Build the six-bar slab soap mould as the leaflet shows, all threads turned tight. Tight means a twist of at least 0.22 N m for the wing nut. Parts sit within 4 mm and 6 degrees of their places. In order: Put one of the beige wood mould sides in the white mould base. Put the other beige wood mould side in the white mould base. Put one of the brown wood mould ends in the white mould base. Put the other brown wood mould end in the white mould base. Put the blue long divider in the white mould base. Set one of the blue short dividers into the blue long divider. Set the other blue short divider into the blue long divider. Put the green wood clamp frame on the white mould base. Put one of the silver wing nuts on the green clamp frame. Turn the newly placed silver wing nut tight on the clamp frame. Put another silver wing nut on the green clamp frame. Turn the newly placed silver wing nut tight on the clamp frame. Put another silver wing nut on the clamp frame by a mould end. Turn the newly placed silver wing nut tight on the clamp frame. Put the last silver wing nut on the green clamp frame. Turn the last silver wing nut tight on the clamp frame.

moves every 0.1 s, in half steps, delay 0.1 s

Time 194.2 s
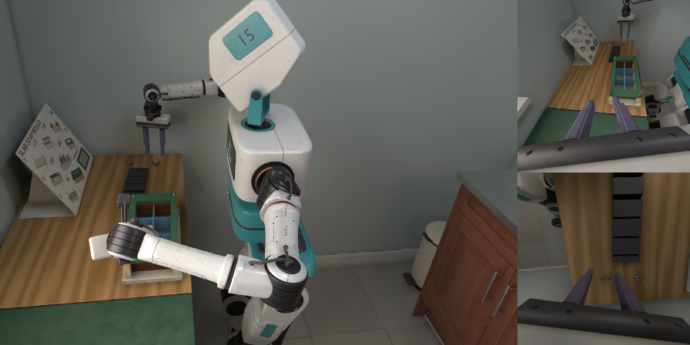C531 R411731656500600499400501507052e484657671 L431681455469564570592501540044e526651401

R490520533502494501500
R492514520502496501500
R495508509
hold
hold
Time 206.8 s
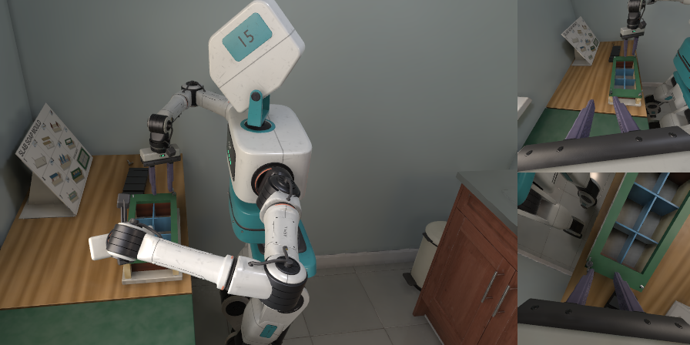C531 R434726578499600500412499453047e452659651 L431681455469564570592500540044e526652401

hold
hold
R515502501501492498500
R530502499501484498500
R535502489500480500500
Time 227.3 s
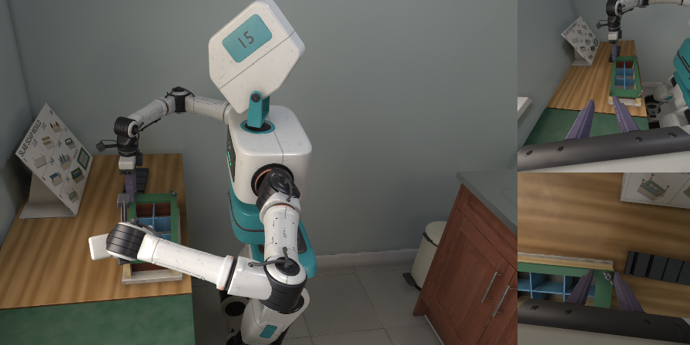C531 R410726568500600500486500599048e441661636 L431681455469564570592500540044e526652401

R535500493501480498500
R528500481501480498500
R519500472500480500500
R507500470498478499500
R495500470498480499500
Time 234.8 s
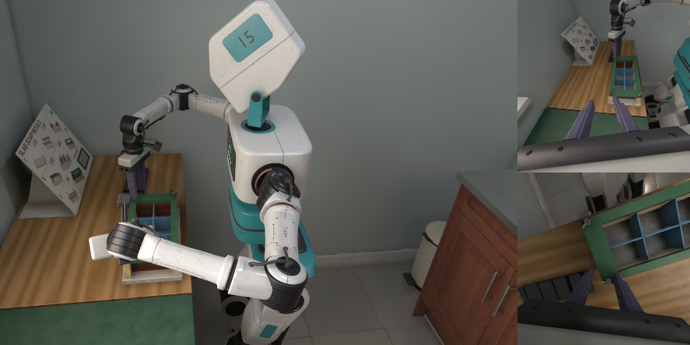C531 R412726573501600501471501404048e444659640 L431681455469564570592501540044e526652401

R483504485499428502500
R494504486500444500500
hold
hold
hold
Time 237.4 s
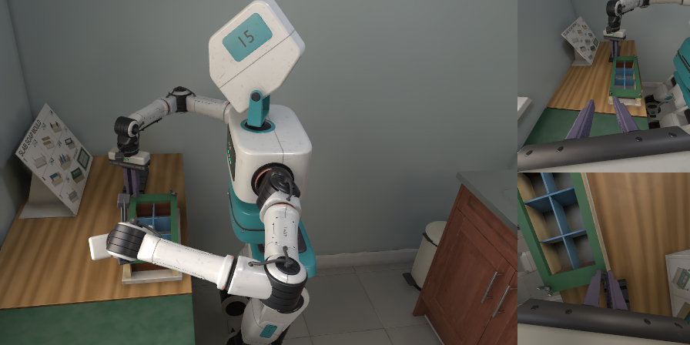C531 R409727571500600500403500523014e442661637 L431681455469564570592500540044e526652401

hold
R500498500500504500500
hold
hold
R500496500500504500530
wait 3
R502500501
hold
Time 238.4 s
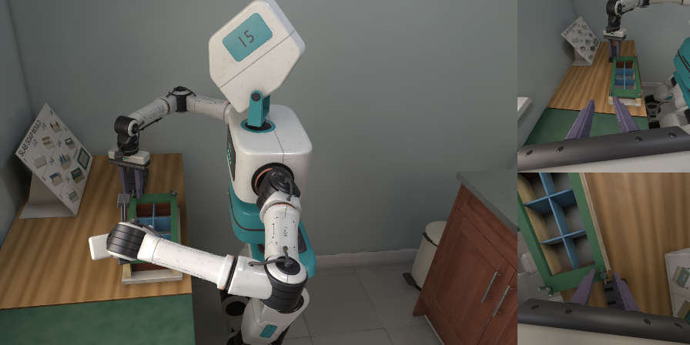C531 R409726571500600500403500525044e442661637 L431681455469564570592501540044e526652401

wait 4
R500502500
hold
R500502500
hold
hold
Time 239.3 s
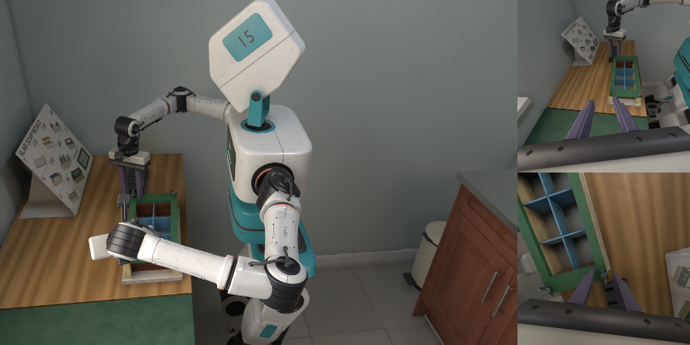C531 R409727571500600500403500525044e442661638 L431681455469564570592501540044e526652401

R500494500
R500484500
R500468500
R500456500e499472502
R500440500e500464500
R500428500e497468494
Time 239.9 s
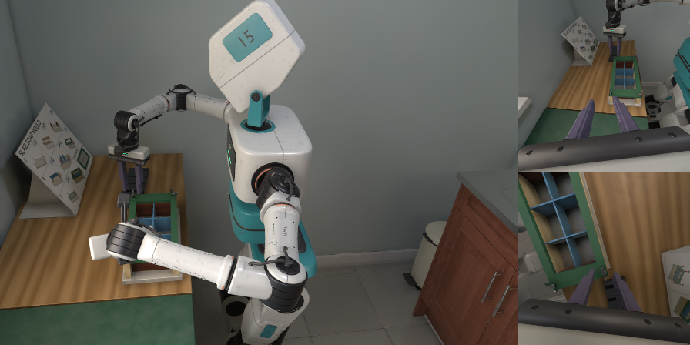C531 R409722571500600500403500525044e442658638 L431681455469564570592501540044e526652401

R499428497
R500440500
R502458501
R500470500
R500486500
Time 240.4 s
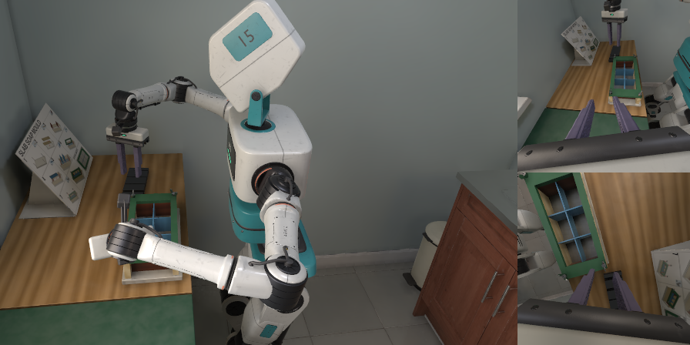C531 R409704571500600500403500525044e442651637 L431681455469564570592500540044e526652401

hold
hold
hold
hold
hold
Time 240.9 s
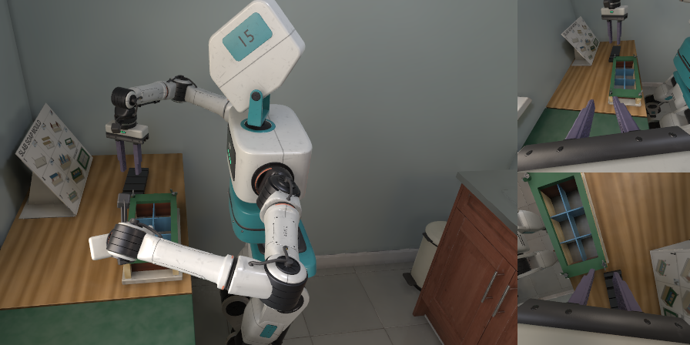C531 R409702571501600500403500525044e442650636 L431681455469564570592500540044e526652401

hold
hold
hold
hold
hold
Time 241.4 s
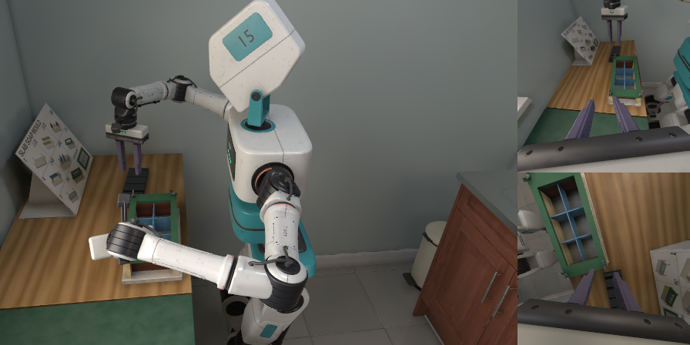C531 R409702571500600500403500525044e442650636 L431681455469564570592501540044e526652401

done
